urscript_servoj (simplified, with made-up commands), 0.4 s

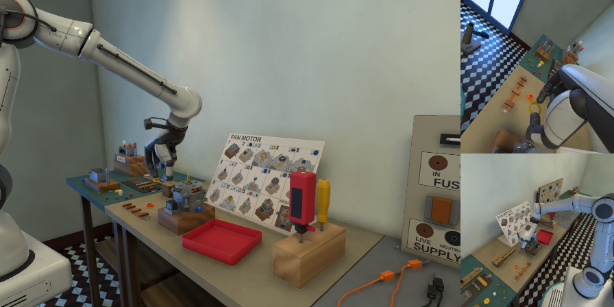R joints 24 10 110 15 88 -144, 507 -47 126, 2 4 -100, 21 98 4, 13, tips 25 41 154, 25 89 157, 9 62 94, -15 60 83, -31 57 76. Torso joints 399. Base. Camera -81 -742 366, 81 56 -17, 57 -82 -1
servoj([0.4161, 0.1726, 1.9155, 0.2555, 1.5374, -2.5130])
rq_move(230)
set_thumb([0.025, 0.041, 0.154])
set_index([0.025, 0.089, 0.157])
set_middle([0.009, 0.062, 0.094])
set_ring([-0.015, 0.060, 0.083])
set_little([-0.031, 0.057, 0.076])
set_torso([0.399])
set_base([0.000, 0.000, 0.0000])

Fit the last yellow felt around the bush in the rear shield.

servoj([0.5355, 0.2697, 1.6664, 0.0860, 1.7847, -2.6016])
rq_move(255)
set_thumb([0.025, 0.045, 0.153])
set_index([0.026, 0.086, 0.155])
set_middle([0.009, 0.063, 0.095])
set_little([-0.030, 0.057, 0.076])
